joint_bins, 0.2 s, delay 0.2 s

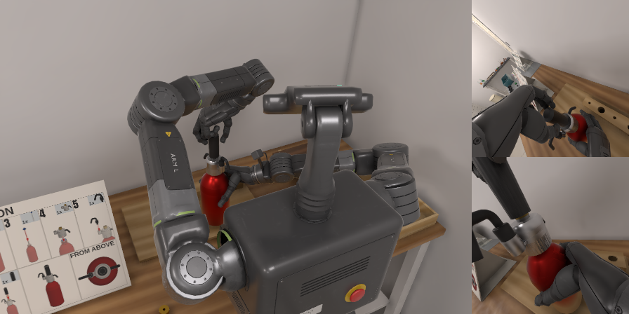R joints 60 45 -83 108 44 -20 91, 455 2 121, -12 83 -55, 99 14 1, 91, tips 15 -2 125, 20 109 122, 4 98 127, -13 99 123, -28 99 105. L joints 120 -3 -106 77 98 -110 137, 460 -8 316, 2 1 -100, -40 -92 -2, 32, tips 15 -23 125, 24 -70 126, 6 -71 125, -10 -40 66, -22 -39 60. Torso joints 362. Base. Camera -443 359 1002, 71 -34 -61, -43 -90 1

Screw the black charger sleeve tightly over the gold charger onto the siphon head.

128 128 128 128 128 128 128 201 128 128 128 128 128 128 128 128 128 128 128 128 128 128 128 128 128 128 127 128 128 128 85 128 128 128 128 128 128 128 128 128 128 128 128 128 128 128 128 128 128 128
